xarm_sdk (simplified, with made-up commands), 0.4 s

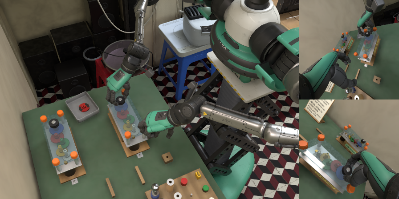R 463 -123 149, 2 2 -100, 98 20 2, 27, tips 13 24 124, 23 66 125, 7 65 124, -10 42 56, -22 41 51. L 417 134 237, 0 0 -100, -77 64 0, 59, tips 15 -10 125, 24 -84 125, 7 -84 126, -10 -40 66, -22 -40 59. Base. Camera 664 627 1085, -26 -58 -77, -91 41 0
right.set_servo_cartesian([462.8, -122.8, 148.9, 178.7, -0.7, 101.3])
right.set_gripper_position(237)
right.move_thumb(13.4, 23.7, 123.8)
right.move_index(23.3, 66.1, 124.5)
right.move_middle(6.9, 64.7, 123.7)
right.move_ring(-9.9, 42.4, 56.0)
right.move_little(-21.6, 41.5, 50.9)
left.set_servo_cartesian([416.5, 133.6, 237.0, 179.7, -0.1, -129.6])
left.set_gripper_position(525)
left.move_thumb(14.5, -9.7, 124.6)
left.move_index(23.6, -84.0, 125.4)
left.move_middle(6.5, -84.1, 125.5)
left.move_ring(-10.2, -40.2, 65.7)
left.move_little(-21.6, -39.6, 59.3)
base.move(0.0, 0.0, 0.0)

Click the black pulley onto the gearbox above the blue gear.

right.set_servo_cartesian([462.0, -124.2, 145.4, 179.5, -0.6, 101.2])
right.set_gripper_position(108)
right.move_thumb(19.4, 65.0, 106.8)
right.move_index(21.5, 46.5, 117.7)
right.move_middle(5.1, 47.2, 116.3)
right.move_ring(-10.0, 42.7, 55.9)
right.move_little(-20.9, 40.6, 51.6)
left.set_servo_cartesian([419.3, 133.4, 236.3, 179.6, -0.2, -129.6])
left.set_gripper_position(527)
left.move_thumb(14.6, -9.6, 124.6)
left.move_index(23.6, -84.2, 125.4)
left.move_middle(6.5, -84.3, 125.5)
left.move_ring(-10.2, -40.2, 65.4)
left.move_little(-21.3, -39.6, 58.6)
